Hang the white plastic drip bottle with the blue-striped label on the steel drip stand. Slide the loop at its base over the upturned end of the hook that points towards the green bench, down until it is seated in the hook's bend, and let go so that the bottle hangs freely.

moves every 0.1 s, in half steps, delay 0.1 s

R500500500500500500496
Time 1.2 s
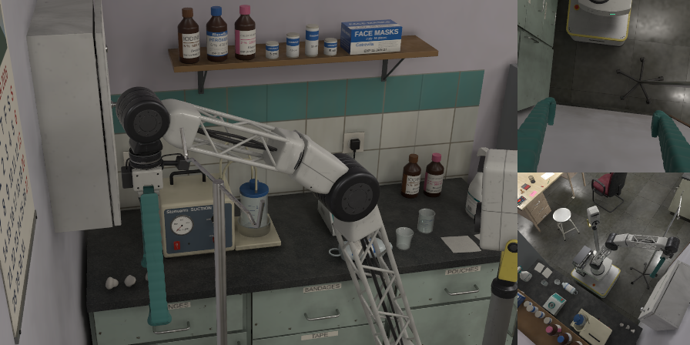C527 R445737565500600500521500402190e550692607

R508504511500502500500
R521508527501506497492
R539512548502512495500
R551520563501518493488
R563524577498522492500
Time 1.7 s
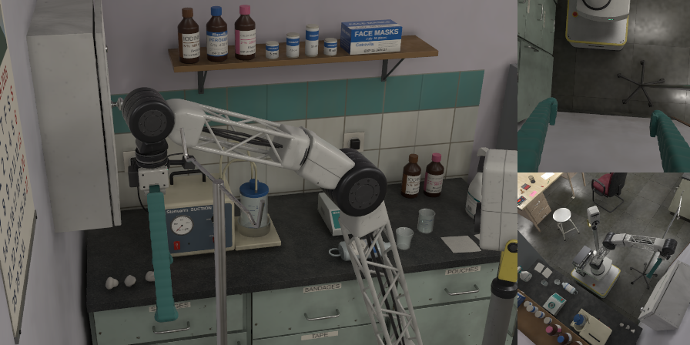C527 R452740574504600500513500401178e558689612

R566526583498524492496
R567526584499526489500
R569526584498528488496
R567528584496530488500
R568528582496530488496
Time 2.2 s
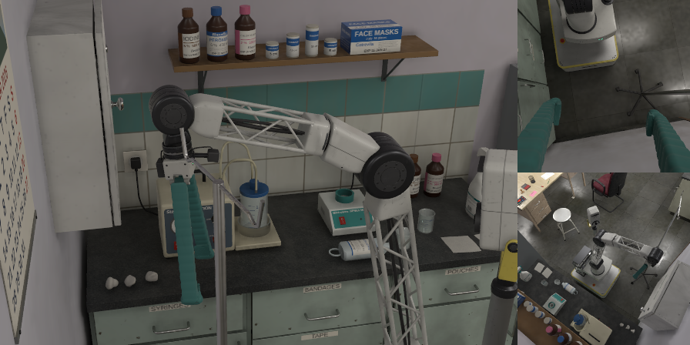C527 R469748597512599493487495401170e577685624

R566528583498532488500
R564528584497532486496
R563526582497534486500
R560526579498534488500
R558524576500532487496
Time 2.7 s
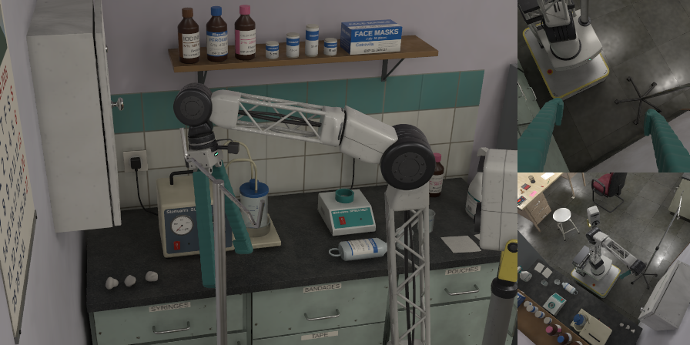C527 R486755619520596480456491410162e591683629

R554524573500532487500
R552526572500532487496
R552522570499532489500
R548522570501532488496
R547522568501532488500
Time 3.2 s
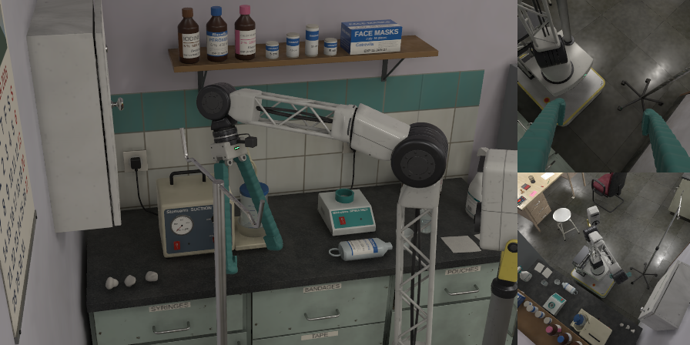C527 R500762638521592468430491429151e598683630

R545522564501532488496
R546520562502532490500
R545520560502530490496
R545520560501530488500
R543522561499530489496
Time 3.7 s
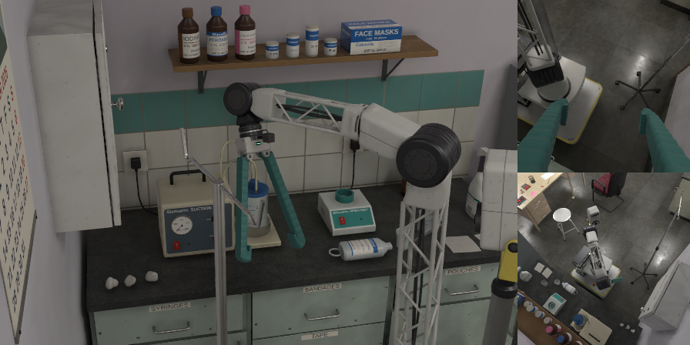C527 R512767654517589457411495455143e602683629

R542522559500532491500
R544520558502532490500
R544520558502530490496
R544522558502530490500
R544522558500532491496
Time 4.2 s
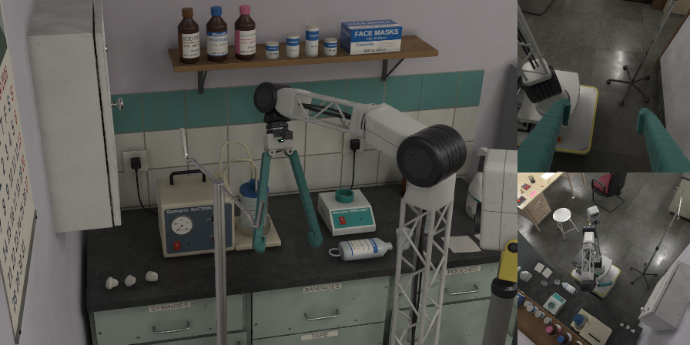C527 R524773670507586449401499484135e604683629

R544522558500534491500
R546524557500534491496
R545524555502532490500
R545524555503532492496
R545522555503534492500
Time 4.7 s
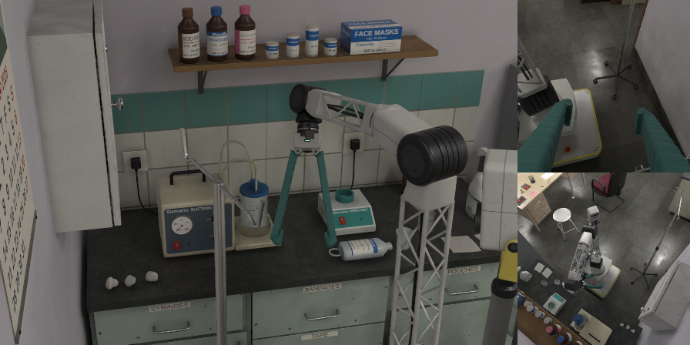C527 R536779684493583445402503518123e604683629

R546522557501534493496
R546524557501532493500
R547526559503534494496
R547526559503534494500
R548526561503534494496
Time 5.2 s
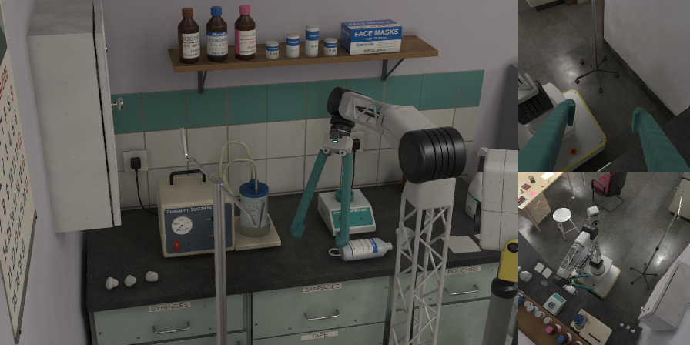C527 R548786699476582449413506549116e604683630

R550528564503536494500
R552528565503536494496
R554528569504536495500
R555528570504536495496
R560528570504536495500
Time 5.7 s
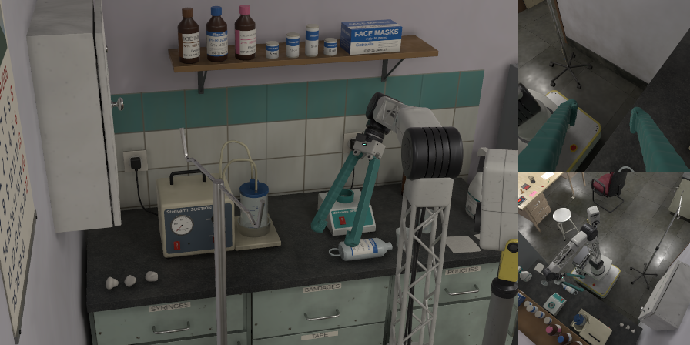C527 R562793717460582460436506576104e605683633

R561530574504536495496
R565532576507536496500
R569534579507536496500
R573534579507534496500
R574536576507530496500
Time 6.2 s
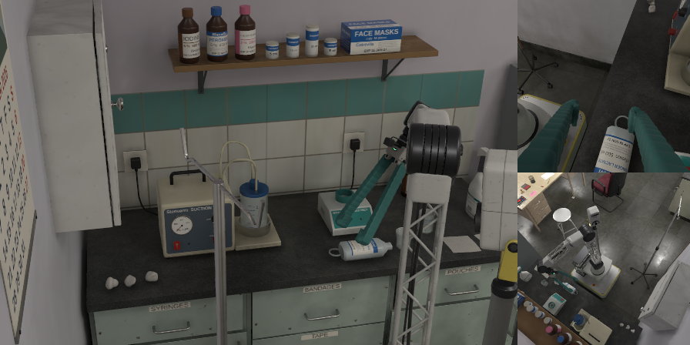C527 R579801737447582478465503594100e607683639

R571540566506524495500
R564540557506518495500
R549534542
R533526528503504494500
R516514514
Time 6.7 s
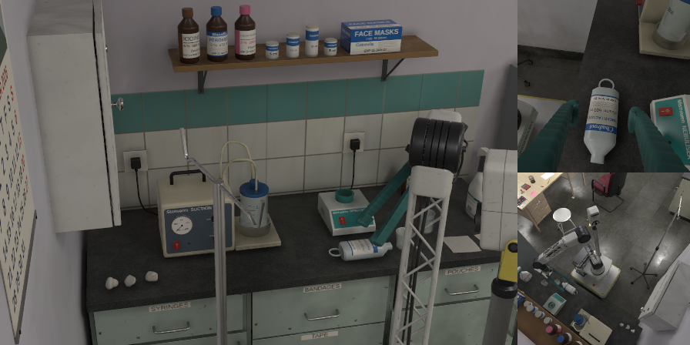C527 R594810749445583488478500598100e611684647

hold
hold
hold
R490520494500500500485
R480540488
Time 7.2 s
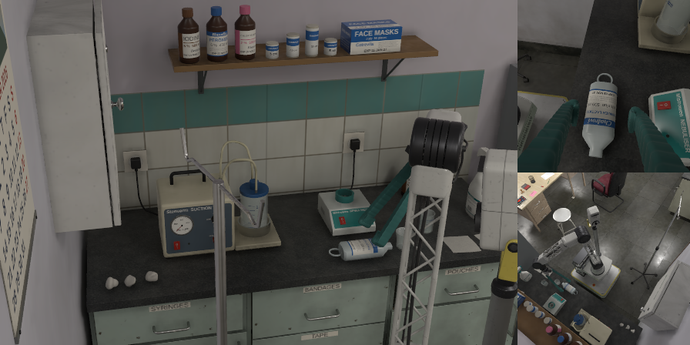C527 R594812750447584488479500598100e611684646

R473552487
R469552489
R474548493
R479536495502502499500
R487520498
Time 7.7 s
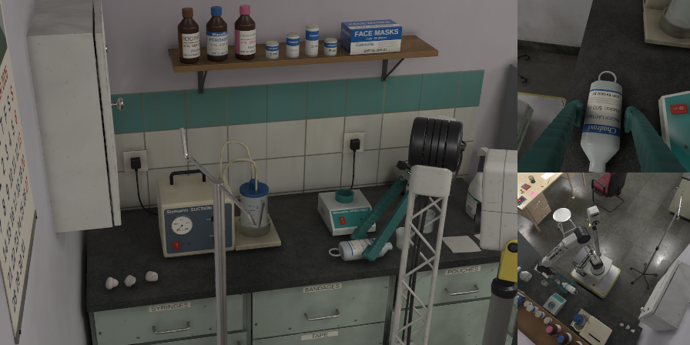C527 R587825747446584488479501598085e610684647

hold
hold
R500498500500500500460
R500498500500500500460
R500500500500500500460
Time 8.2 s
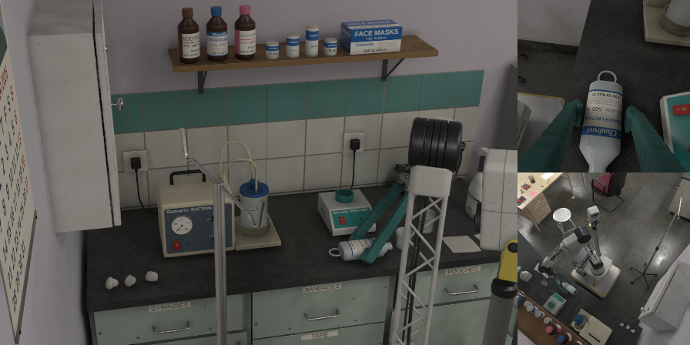C527 R586826747447584489479500598085e610684647

hold
hold
R500500500500500500460
R500500500500500500460
R500500500500500500490
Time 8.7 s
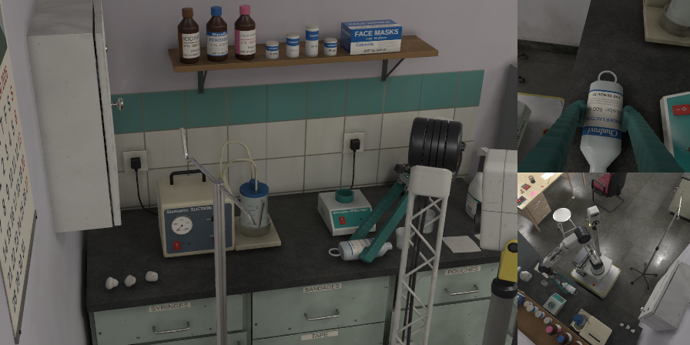C527 R586826747447584489479500598071e610684647

R500500500500500500490
R500500500500500500490
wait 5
R500476500
R497450499501500502500
R487420498498504505500
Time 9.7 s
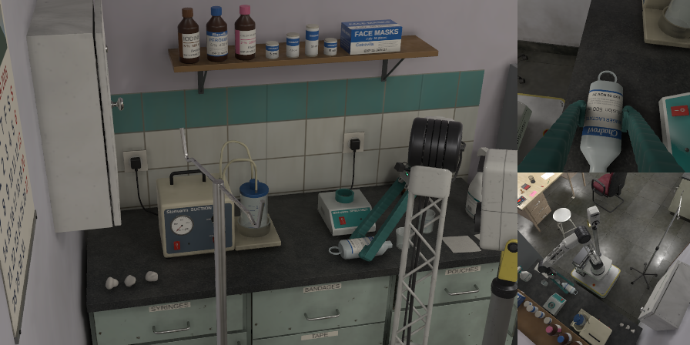C527 R586821747446584489479500598071e609683645

R478400496498506510500
R469392493496506514500
R460394492496506518500
R450396490494506519500
R444398489493504522500
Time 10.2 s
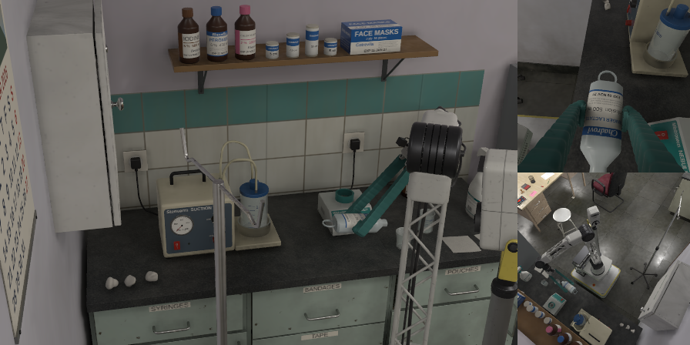C527 R577794745437577490485501599071e607683636

R440400489493502522500
R436402491493502522500
R433406488494500519500
R431408484496496518500
R426412480496494518500
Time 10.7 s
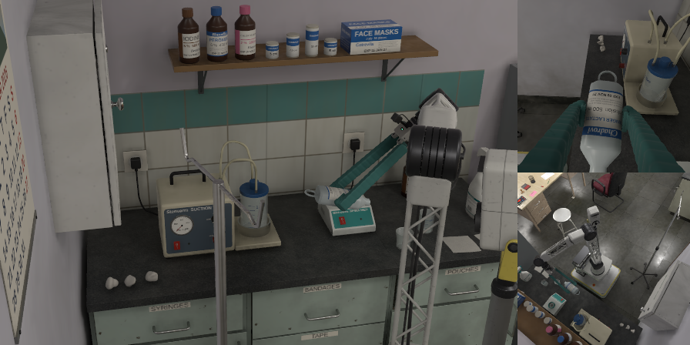C527 R560769741427567486485504599071e605683632

R425414478495492516500
R422418473494490514500
R421422469495490512500
R418426464496488509500
R418432460497486506500
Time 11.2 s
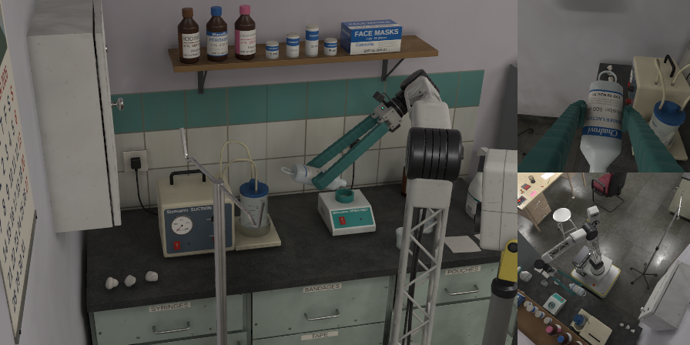C527 R539748733424561477476507597071e605683630

R417436453498484505500
R417438449500484504500
R417440444499484503500
R419444441501482502500
R422448437503482501500
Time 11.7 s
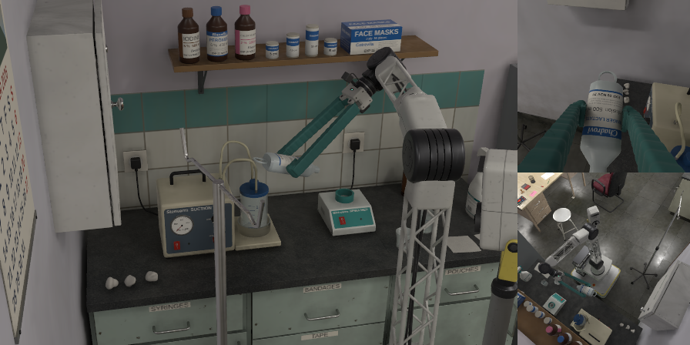C527 R517733719431563465461507592071e604683629

R425452435503484501500
R426452433502484499500
R430454431504484500500
R433454429504484500500
R437454427504484500500
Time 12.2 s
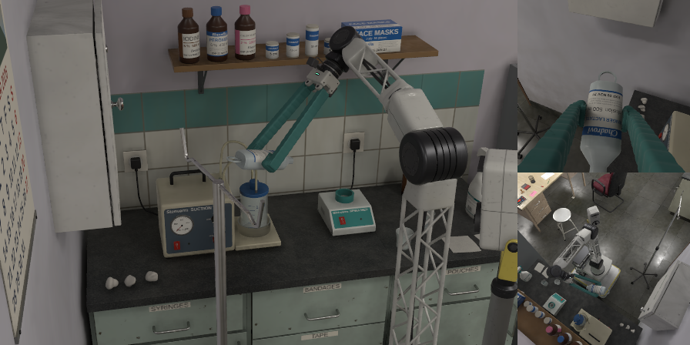C527 R498721700441569459447505585071e605683628

R439456426504484500500
R442454424505484502500
R447454421506486503500
R448452419506486503500
R450450413506486503500
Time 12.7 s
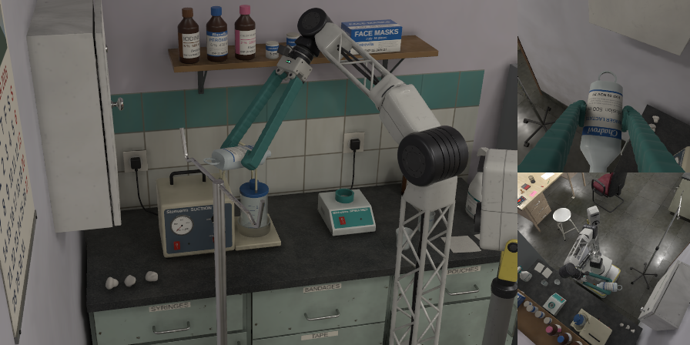C527 R484709680449575457436501577071e604683628

R452448412505486504500
R454446409503486505500
R458444407503486505500
R461444405502488508500
R466442405500488509500
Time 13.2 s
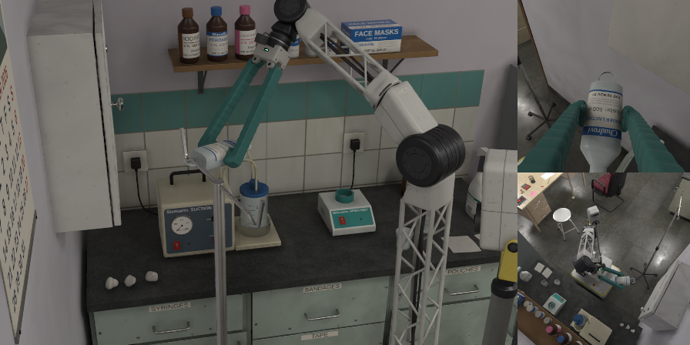C527 R473695655454578457428495569071e603683629

R470442405498488510500
R472442404497488508500
R476440402496488509500
R478440403496488509500
R482440401493488508500
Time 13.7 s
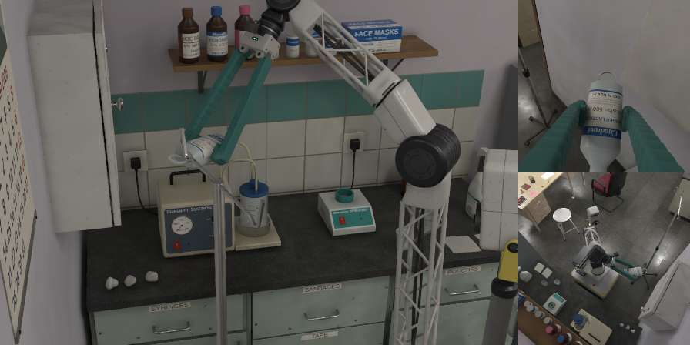C527 R467680629454576454422489561071e601683630

R485442402491488509500
R486442401489486508500
R491440401487486509500
R491440401486488507500
R493440400485488506500
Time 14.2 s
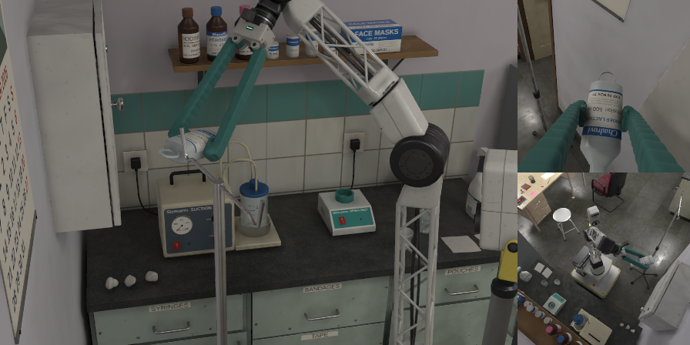C527 R464665603455571445417488554071e597683631

R493440400482486505500
R494440399480486506500
R496440398478486505500
R494440399479486502500
R493440400478486500500
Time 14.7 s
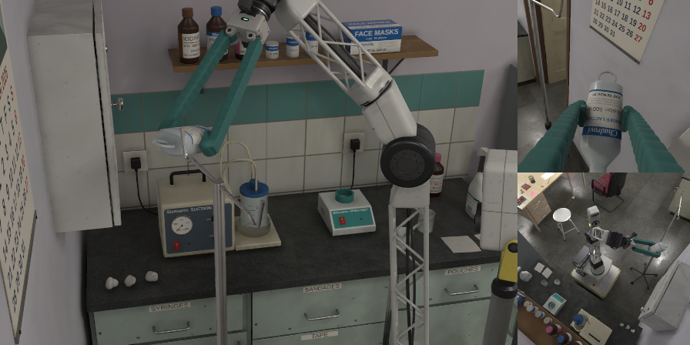C527 R464650576460561432412493546071e588683631

R492440398476484501500
R492440403473484501500
R489444411475486500500
R490450421477488499500
R491462439482492500500
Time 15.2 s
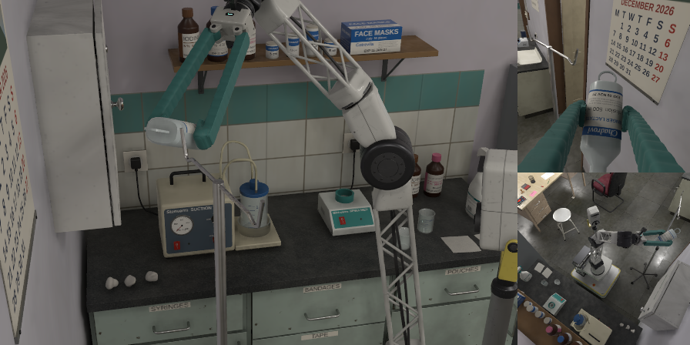C527 R462636551469548418407502536071e576685631

R492474463487494500500
R496486484
hold
hold
hold
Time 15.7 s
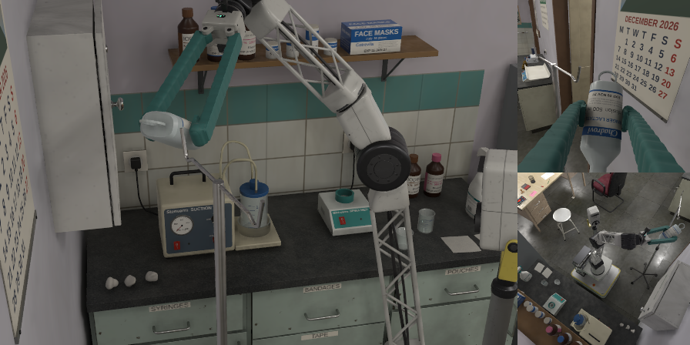C527 R461633547472543414406504533071e575685630

R513490491499496503500
R527480479497490504500
R540470468494488505500
R545468465494486505500
R540472472494486505500
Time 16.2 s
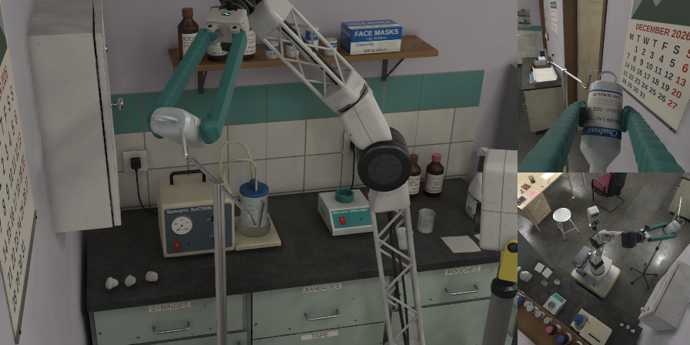C527 R469628541477540411403501526071e576685630

R526480480496490505500
R514488488496494502500
R507494496
hold
hold
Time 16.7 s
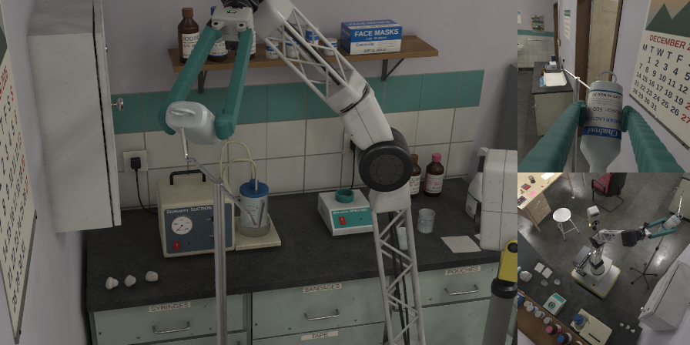C527 R473625538480537409402500521071e576685629

R499508489500498500500
R496518480
R499524480
R502526490
R503528492500502500500
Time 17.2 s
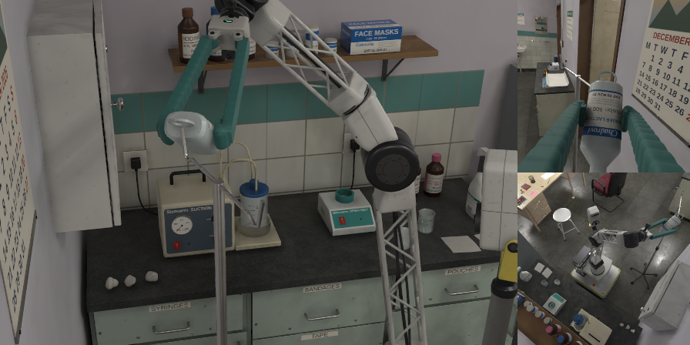C527 R472630534482536409402500520071e581684629

R502528490498500501500
R502528490496500500500
R501528488494498501500
R502526487491496500500
R500526487489496501500
